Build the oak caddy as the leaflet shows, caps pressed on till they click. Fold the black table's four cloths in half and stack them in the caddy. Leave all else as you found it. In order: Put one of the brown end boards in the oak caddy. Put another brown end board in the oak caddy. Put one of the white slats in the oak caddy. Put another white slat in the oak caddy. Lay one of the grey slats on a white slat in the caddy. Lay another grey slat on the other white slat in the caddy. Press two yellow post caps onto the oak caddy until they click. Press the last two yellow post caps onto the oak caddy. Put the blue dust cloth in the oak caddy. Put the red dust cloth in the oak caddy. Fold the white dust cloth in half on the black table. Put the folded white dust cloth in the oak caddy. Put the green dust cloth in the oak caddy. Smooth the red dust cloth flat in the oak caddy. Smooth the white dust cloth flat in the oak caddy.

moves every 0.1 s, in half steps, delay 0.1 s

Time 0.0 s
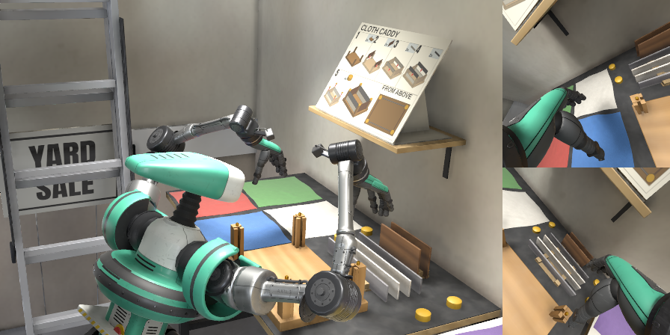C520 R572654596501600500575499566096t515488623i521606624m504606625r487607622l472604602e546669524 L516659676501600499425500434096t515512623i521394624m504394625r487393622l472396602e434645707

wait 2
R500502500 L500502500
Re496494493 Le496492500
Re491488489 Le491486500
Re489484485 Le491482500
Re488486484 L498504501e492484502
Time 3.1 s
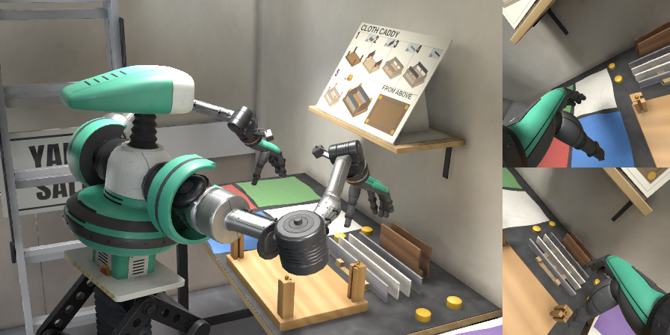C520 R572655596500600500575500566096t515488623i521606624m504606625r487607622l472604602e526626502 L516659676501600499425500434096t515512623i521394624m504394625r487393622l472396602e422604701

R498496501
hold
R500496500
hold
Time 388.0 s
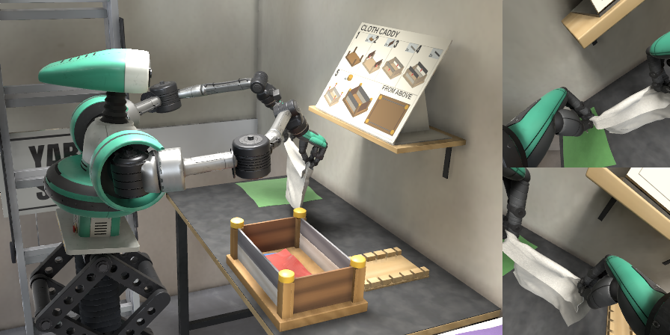C520 R548656701497599512593498537000t518541622i524547625m506544623r490543556l478542551e502619604 L534646738503600494408500461000t514461625i524451625m507449627r490457556l478458551e429616750

hold
hold
hold
hold
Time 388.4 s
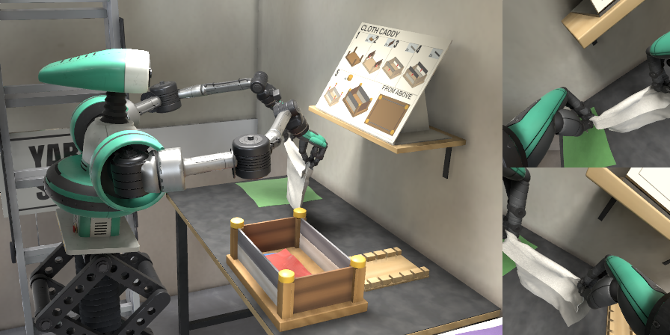C520 R548656701497599512593498537000t518541622i524547625m506544623r490543556l478542551e502619604 L534646738503600494408500461000t514461625i524451625m507449627r490457556l478458551e429616750

hold
hold
hold
hold
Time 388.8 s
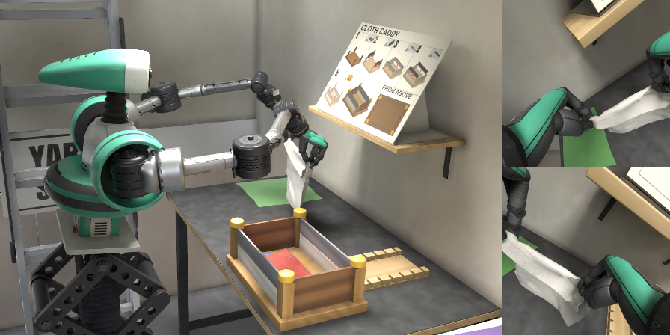C520 R549656701497599512593498537000t518541622i524547625m506544623r490543556l478542551e502619604 L534646738503600494408500461000t514461625i524451625m507449627r490457556l478458551e429616750

hold
R494496497 L495494498
R489490492 L490490494
R483484486 L482484487
R477480483499498503500 L476480481
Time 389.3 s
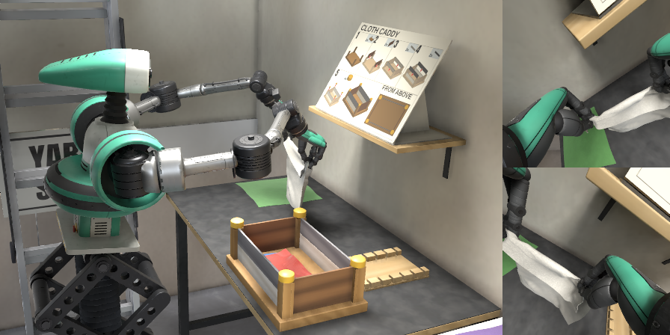C520 R547655700497599512593498537000t518541622i524547625m506544623r490543556l478542551e502618603 L533645738503600494408500461000t514461625i524451625m507449627r490457556l478458551e428616750

R475478480 L474476478
R476476477 L473476476
R477478476 L476476474
R479478475 L479476475
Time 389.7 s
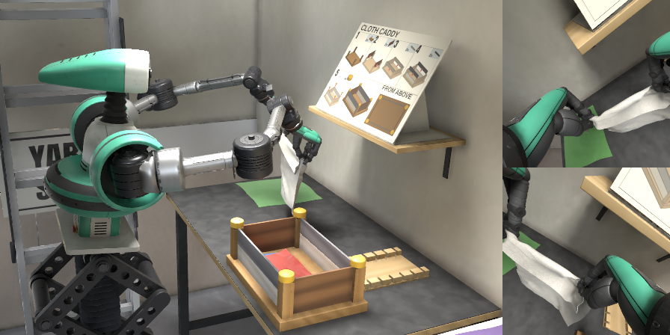C520 R542651696496599512593499537000t518541622i524547625m506544623r490543556l478542551e503616597 L528641733503600494408501461000t514461625i524451625m507449627r490457556l478458551e425614752

R483476473499498503500 L481476474
R485476474 L482476471498498501500
R488476470 L487474468e500478496
R490474466 L489474465e505480493
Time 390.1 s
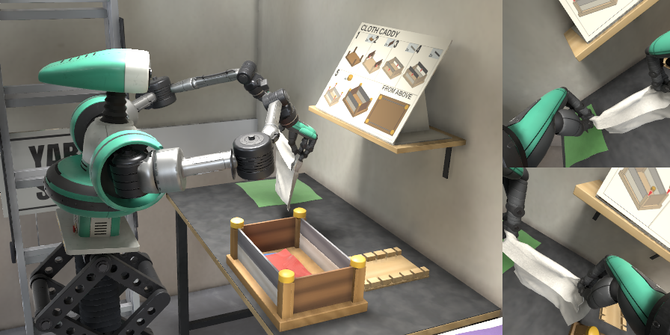C520 R539646690495599512592500538000t518541622i524547625m506544623r490543556l478542551e503615591 L524636728503600493408500461000t514461625i524451625m507449627r490457556l478458551e423612752

R491474464498498501500 L490474462501500502500e511482491
R493476463 L492476461
R497476463 L494476460
R496478461499500503500 L495478459498500501500
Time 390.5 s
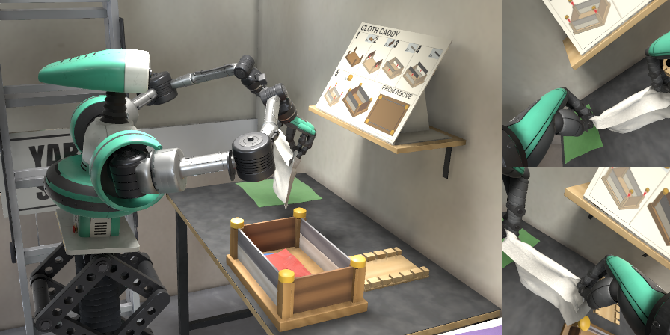C520 R537641682495599511592500539000t518541622i524547625m506544623r490543556l478542551e503613584 L522630720503600494408500460000t514461625i524451625m507449627r490457556l478458551e425608750

R495482459 L495482459
R498484460 L495484459
R498488460500498500500 L495486459
R496492461 L495490459
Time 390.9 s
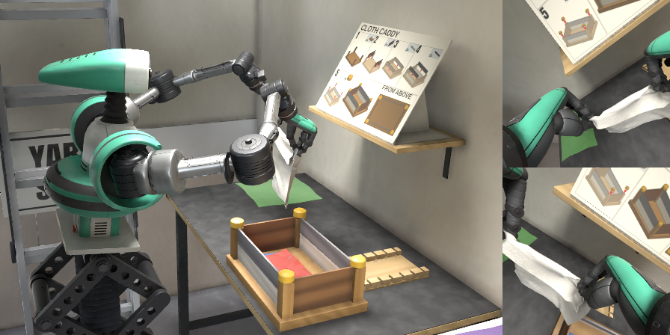C520 R536637674494599511592501539000t518541622i524547625m506544623r490543556l478542551e502612577 L520626711502600493408499460000t514461625i524451625m507449627r490457556l478458551e428606747

R496494461 L496494461
R496494461 L495494459
R498494460 L495494459
R497494458 L495494459
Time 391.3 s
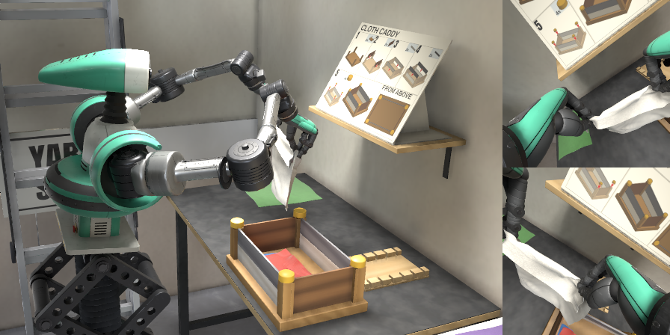C520 R536635666494599511592501540000t518541622i524547625m506544623r490543556l478542551e501613569 L520625703502600493408499460000t514461625i524451625m507449627r490457556l478458551e431604745

R497494458499498503500 L497494458e514482481
R497496458 L496496456
R499496457 L497496458
R499496457 L499496457
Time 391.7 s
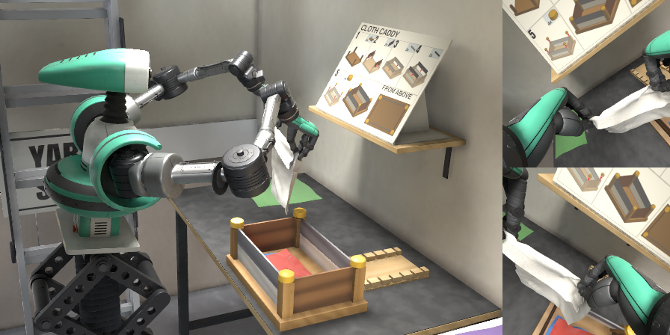C520 R535634656493599511592502540000t518541622i524547625m506544623r490543556l478542551e498614561 L519624693502600493408499460000t514461625i524451625m507449627r490457556l478458551e434601741

R500496459 L499494457
R501496456500498500500 L498496455500498500500
R501496456 L498498455
R501498456 L501498456
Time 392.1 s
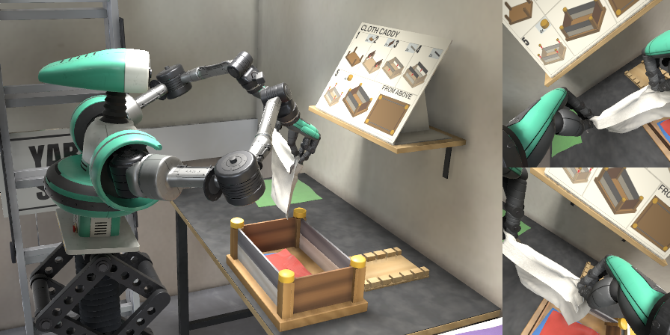C520 R535633646493599511591502541000t518541622i524547625m506544623r490543556l478542551e495615553 L519623683502600493408499460000t514461625i524451625m507449627r490457556l478458551e438600736

R502498458 L501496456
R502498458 L499496457
R502498458 L499498457
R501498456 L499500457e514488472
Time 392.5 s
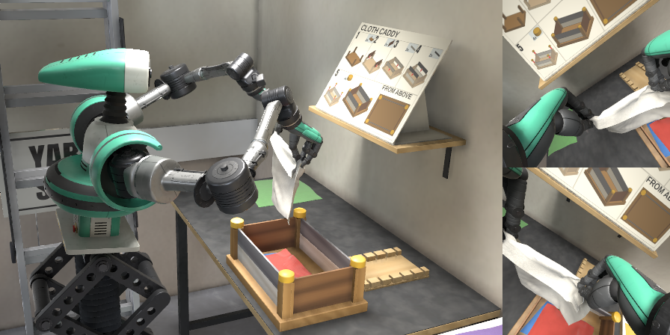C520 R536633637493599511591502541000t518541622i524547625m506544623r490543556l478542551e491617546 L519623673502600493409499460000t514461625i524451625m507449627r490457556l478458551e442598730

R501498456 L501500456
R502500455500498500500 L502500455
R502500455 L501498453
R504500454 L501500453500498500500
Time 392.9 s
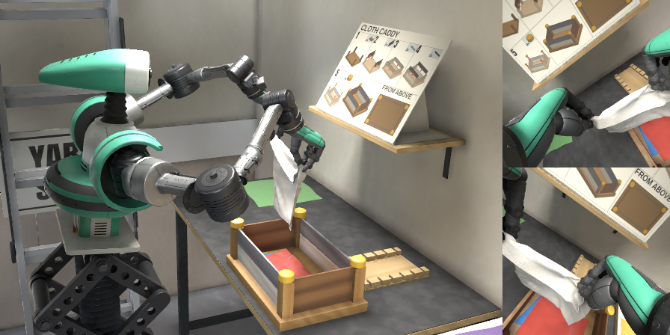C520 R536633627494599511591501541000t518541622i524547625m506544623r490543556l478542551e486618539 L519623664502600493409499460000t514461625i524451625m507449627r490457556l478458551e446596724

R506500453 L503500452
R506502453 L503502452
R504502454500498500500 L504502454
R505502456 L502502455e511492462
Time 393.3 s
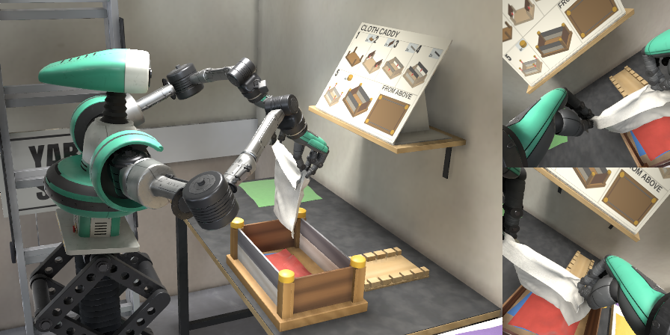C520 R538633617493599511591502542000t518541622i524547625m506544623r490543556l478542551e480620533 L520623653501600493409499459000t514461625i524451625m507449627r490457556l478458551e450595715

R504502459 L502502458499498498500e509490463
R503502460 L502502458e507490464
R502502462 L501500461e504488466
R501504465 L498502464e505492468
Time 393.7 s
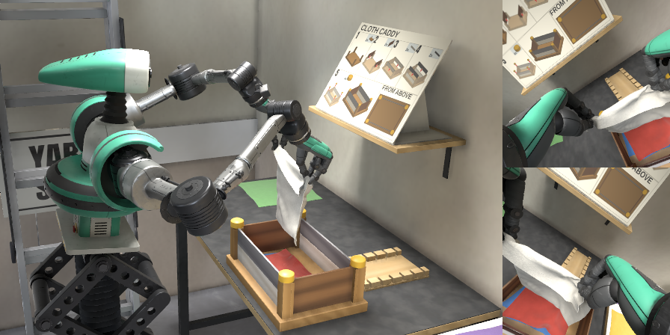C520 R539634608493599511591501542000t518541622i524547625m506544623r490543556l478542551e475621528 L521624644502600493409499458000t514461625i524451625m507449627r490457556l478458551e452594707

R499506469 L497506470e506498474
R498510471 L496510472e504500482
R496522472 L496522472
R494534473501500497500 L494532473501500497500
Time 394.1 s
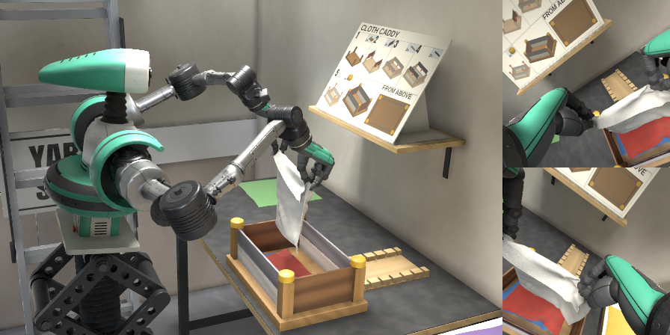C520 R539636600493599511591501542000t518541622i524547625m506544623r490543556l478542551e470622525 L520625636502600493409499458000t514461625i524451625m507449627r490457556l478458551e453593702

R495540478 L494540476
R494542481 L492544482
R491542489 L489544488
R490540494 L489540492
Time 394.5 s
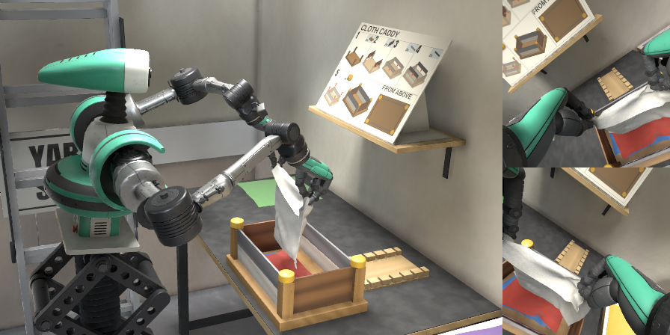C520 R538644595495599511591500542000t518541622i524547625m506544623r490543556l478542551e463623521 L519633631503600494409500458000t514461625i524451625m507449627r490457556l478458551e455596699

R491540496 L489540497
R491540496 L489538497
R492536498 L492534498e502506503
R492528498 L494530497
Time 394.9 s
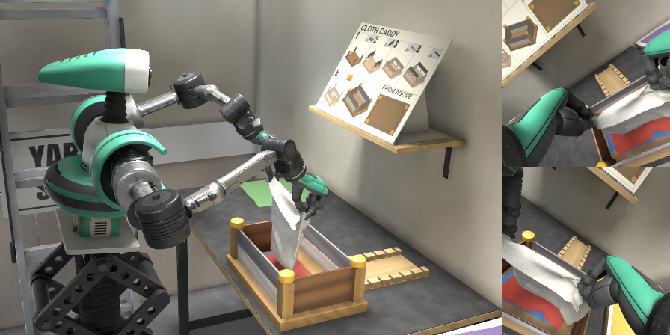C520 R536653594495599511591500542000t518541622i524547625m506544623r490543556l478542551e458624519 L517642630503600494409500458000t514461625i524451625m507449627r490457556l478458551e456599700

R495520498 L496520497
R497512499 L497514499
R499506498
hold
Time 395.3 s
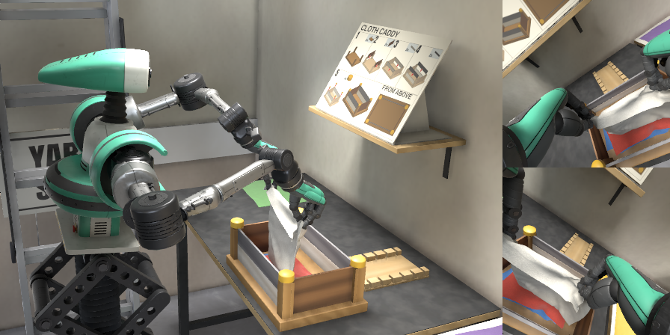C520 R535658594495599511591500542000t518541622i524547625m506544623r490543556l478542551e456624518 L516647629503600493409500458000t514461625i524451625m507449627r490457556l478458551e456600700

R498498501 L498498501
hold
hold
hold
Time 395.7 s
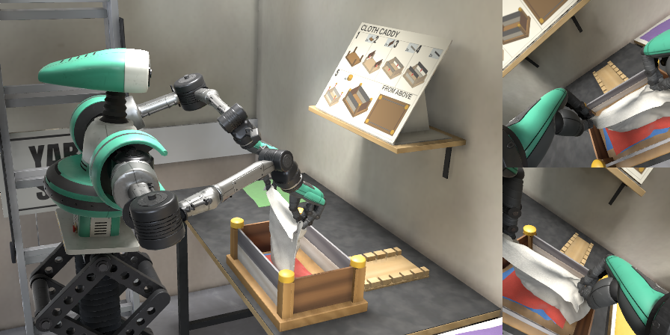C520 R535658594495599511591500542000t518541622i524547625m506544623r490543556l478542551e456624518 L516648630503600494409500458000t514461625i524451625m507449627r490457556l478458551e456600701

hold
hold
hold
R497500499 L497500499
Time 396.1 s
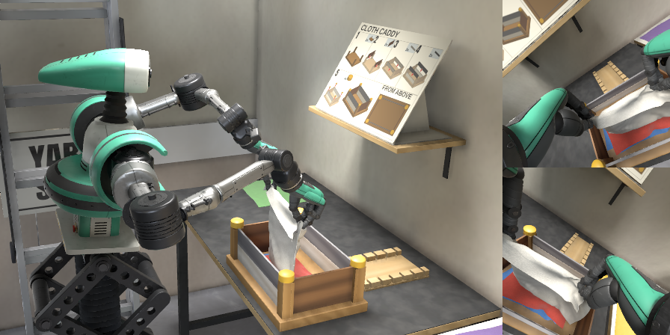C520 R535658594495599511591500542000t518541622i524547625m506544623r490543556l478542551e456624518 L516648630503600494409500458000t514461625i524451625m507449627r490457556l478458551e456600701

R496500500500498500500 L494500497
R493502499 L488502495500498500500
R490502499 L484502495
R487502498500498500500 L483502494502498499500
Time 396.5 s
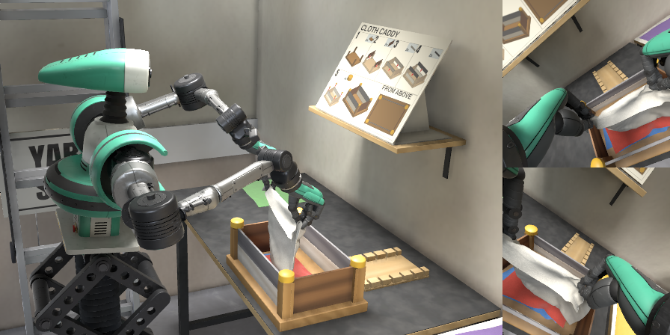C520 R534658594494599511590500543000t518541622i524547625m506544623r490543556l478542551e455624518 L514648629503600494410500457000t514461625i524451625m507449627r490457556l478458551e456600700

R487504498 L481502495
R486504496500498500500 L480504493500498500500
R486504496500496500500e484508493 L480506493498496501500
R486506496 L480506493
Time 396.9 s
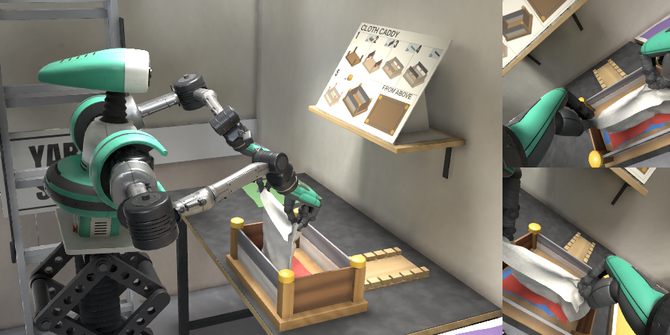C520 R531659593494599511590500544000t518541622i524547625m506544623r490543556l478542551e453623517 L510649628504600494410501456000t514461625i524451625m507449627r490457556l478458551e456600700

R489508497500498500500 L483508494501498502500
R497510499 L492510498
R505512502 L504512503
R510514506 L513514507
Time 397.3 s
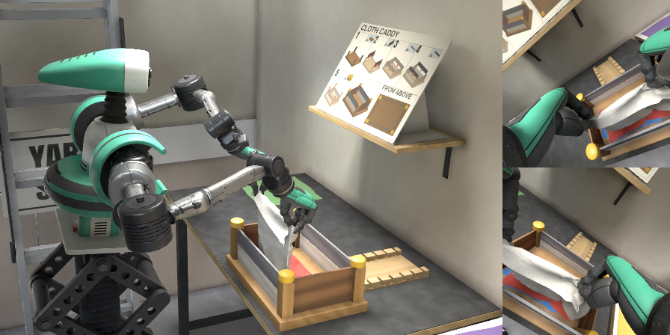C520 R529661592494599511589500546000t518541622i524547625m506544623r490543556l478542551e450624516 L507651627503600494411500454000t514461625i524451625m507449627r490457556l478458551e456600699

R513516507 L516514507
R515514506 L516514507
R512514505 L513514507
R512514505 L512514505
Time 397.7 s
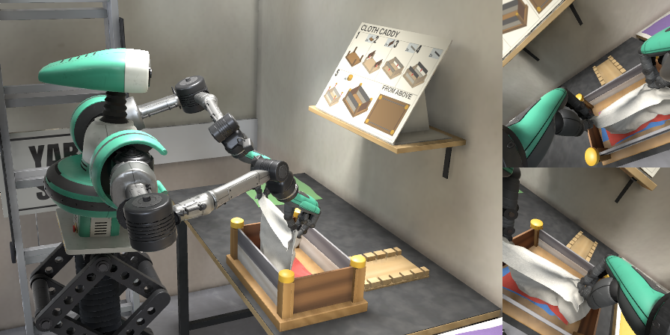C520 R532664594494599511589500546000t518541622i524547625m506544623r490543556l478542551e453624517 L510654628503600494411500454000t514461625i524451625m507449627r490457556l478458551e457602700

R512512505 L512514505
R512512505 L513514507
R512514505 L513514507
R514514504 L514514504e504518503
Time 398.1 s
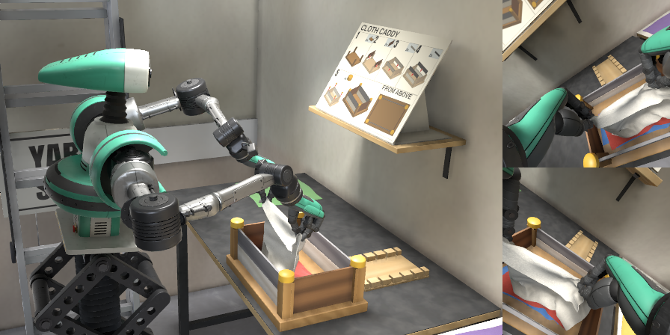C520 R535667595494599511589500546000t518541622i524547625m506544623r490543556l478542551e456625518 L513657629503600494411500454000t514461625i524451625m507449627r490457556l478458551e458604700

R513512502 L514514504e505522504
R511512503499500498500 L512514505e505522504
R511512503 L512512505
R509514504 L512514505499500498500
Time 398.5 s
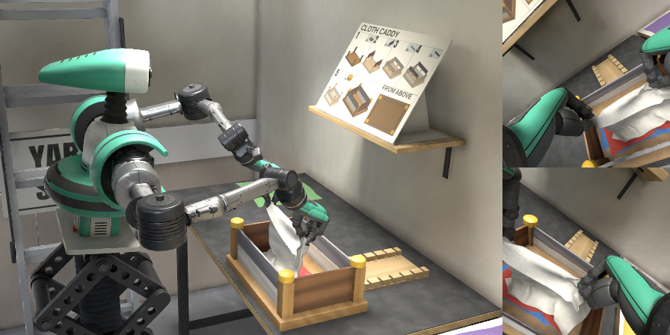C520 R538670595495599511589500546000t518541622i524547625m506544623r490543556l478542551e458625519 L516660630503600494411500454000t514461625i524451625m507449627r490457556l478458551e459608700

R511514503 L512514505e503518505
R511514503 L513514507e505526504
R511512503 L513514507500502500500e505526502
R509512504 L515514506
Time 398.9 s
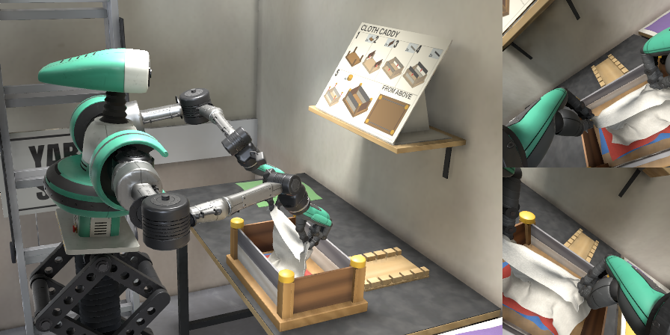C520 R540674596495599511589500546000t518541622i524547625m506544623r490543556l478542551e460625520 L519664631503600494411500454000t514461625i524451625m507449627r490457556l478458551e459612701

R509514504500502500500 L512514505
R509514504 L511514503
R510512501 L511514503499502498500
R510514501 L512514505
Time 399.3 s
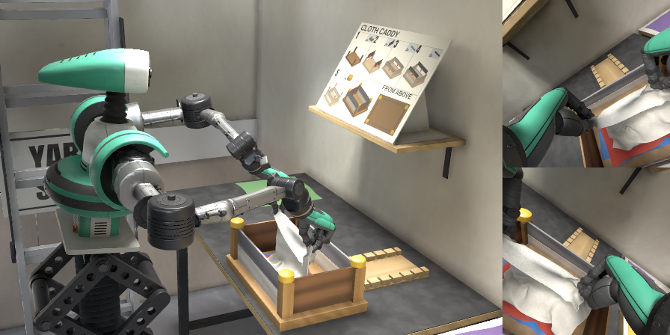C520 R542677597495599511589500545000t518541622i524547625m506544623r490543556l478542551e462626521 L522667632503600494411500455000t514461625i524451625m507449627r490457556l478458551e460615701

R508514502 L512514505e503520501
R506514503500502500500 L511516503e503526501
R505514502 L509518504e503526498
R507514501 L511516503500502500500
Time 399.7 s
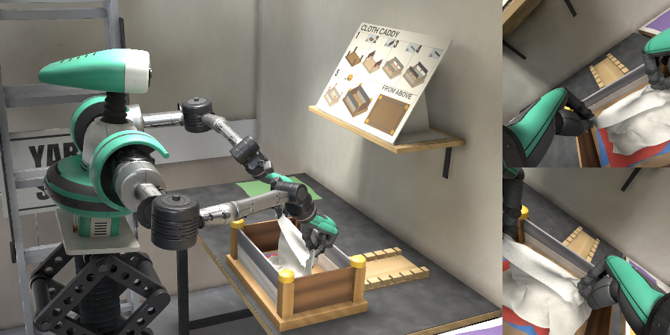C520 R544680597494599511590500544000t518541622i524547625m506544623r490543556l478542551e464626522 L525670633504600493410501456000t514461625i524451625m507449627r490457556l478458551e460619701

R507514501 L511516503
R507514501 L508516502
R507516501500502500500 L509516504
R505516502 L509516504
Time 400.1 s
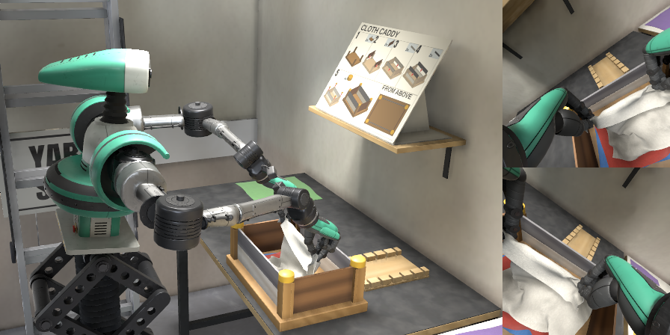C520 R546683598495599511590500544000t518541622i524547625m506544623r490543556l478542551e466627522 L527674634504600493410500457000t514461625i524451625m507449627r490457556l478458551e461622701

R505516502 L508516502497502499500e501520502
R504514500 L508514502e501526502
R503510501 L506512503e500522500
R503506501501502497500 L503508501e501514497
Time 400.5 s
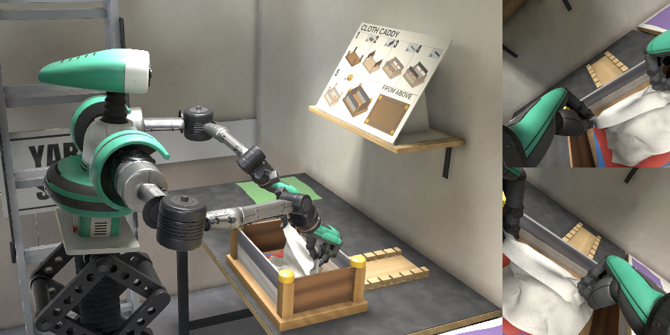C520 R547687598494599511590500544000t518541622i524547625m506544623r490543556l478542551e467627523 L529677635504600492410500457000t514461625i524451625m507449627r490457556l478458551e461626702

L502504499
R500502500500500500500
L500500500
hold
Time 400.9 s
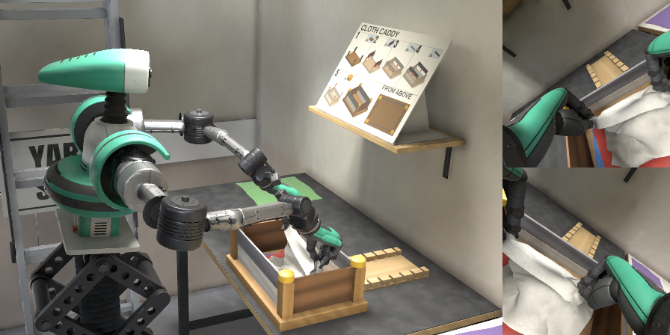C520 R547688598495599511590499543000t518541622i524547625m506544623r490543556l478542551e467627523 L530679635504600492410500457000t514461625i524451625m507449627r490457556l478458551e461628701

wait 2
R499500498 L501502502
R499502498 L504506503500502500500
R500506500498502501500 L505510502
R500510500 L505514502500502500500
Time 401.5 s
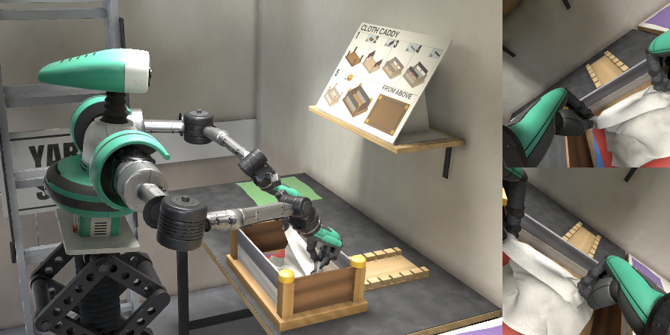C520 R547688598495599511590500543000t518541622i524547625m506544623r490543556l478542551e467627523 L530680635504600492409500458000t514461625i524451625m507449627r490457556l478458551e461628701

R500512500500502500500 L505516502
R499510498500502500500 L505516502498502501500
R499510498500502500500 L502518499
R499510498 L497520499499502498500e497520504
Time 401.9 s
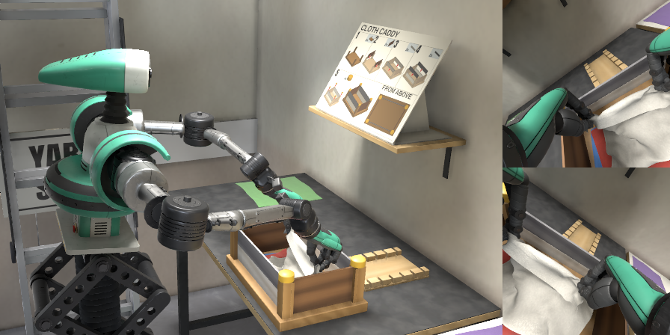C520 R548691598495599511591500541000t518541622i524547625m506544623r490543556l478542551e468628524 L531683635503600492409500459000t514461625i524451625m507449627r490457556l478458551e461630701

R496510497502502499500 L495518498e497526504
R491510496 L494518497499502498500e497524504
R490510494 L494518497e497518502
R490510494499502498500 L491518496501502497500
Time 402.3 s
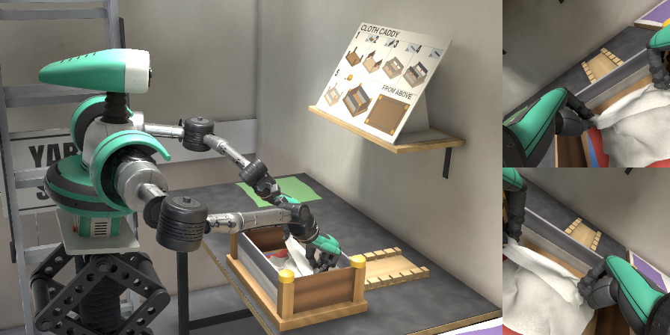C520 R547693597495599512592500540000t518541622i524547625m506544623r490543556l478542551e467628523 L531687635504600491408500460000t514461625i524451625m507449627r490457556l478458551e460635702

R490508494501502497500 L490516494
R490508494 L491518496e498520501
R490508494502502499500 L488516495e497526502
R487508493 L488516495501502497500e495524503
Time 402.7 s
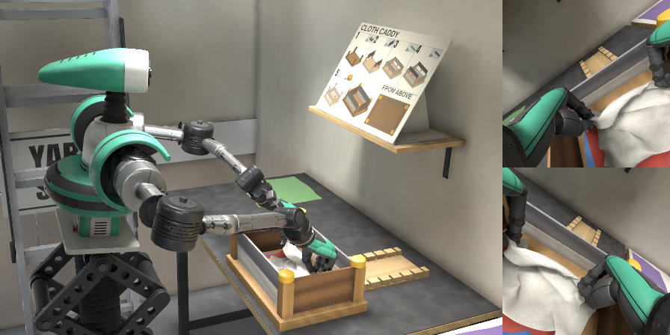C520 R545695596497599512592498539000t518541622i524547625m506544623r490543556l478542551e465627522 L529691634506599491408502461000t514461625i524451625m507449627r490457556l478458551e460638702

R487506493499502498500 L488514495
R487508493 L485514494
R486508492501502497500 L485514494
R487506493 L485514494502502499500
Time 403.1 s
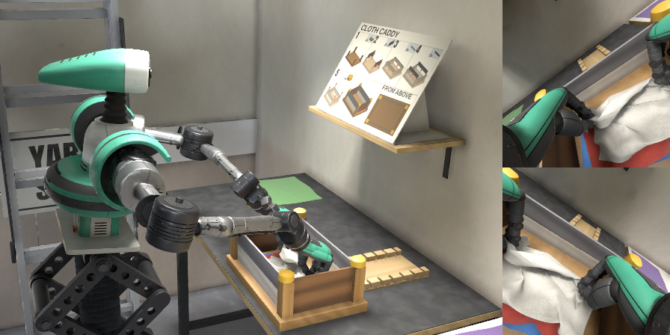C520 R542697594498599512593498538000t518541622i524547625m506544623r490543556l478542551e463627521 L526695633507599492408503462000t514461625i524451625m507449627r490457556l478458551e459642702

R485506494 L484512493501502497500
R484506493500502500500 L485510494501502497500e494520501
R487504493501502497500 L488508495e494524501
R488504495 L488508495500502500500e496520500
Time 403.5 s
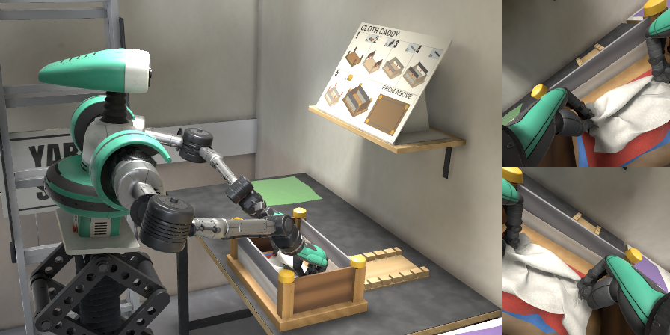C520 R539699593499599513593496537000t518541622i524547625m506544623r490543556l478542551e460626520 L523697631508599492407505463000t514461625i524451625m507449627r490457556l478458551e458645702

R491504496500502500500 L491506496e496512500
R495502498 L495502498
R497500499 L496500497
hold
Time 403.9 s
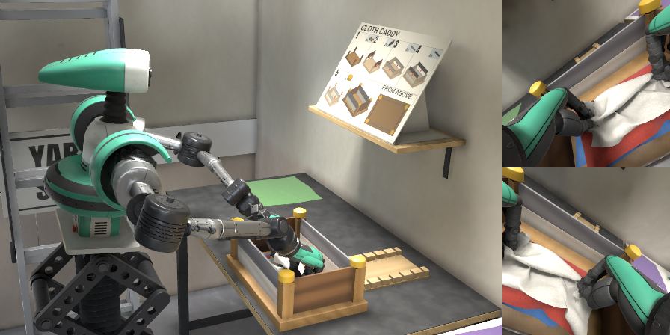C520 R537699592500599513593495535000t518541622i524547625m506544623r490543556l478542551e458626519 L522699631508599492407505464000t514461625i524451625m507449627r490457556l478458551e457647703

hold
hold
R503498501 L501496502
R503494501 L504492503
R506490503500498500500 L506488503
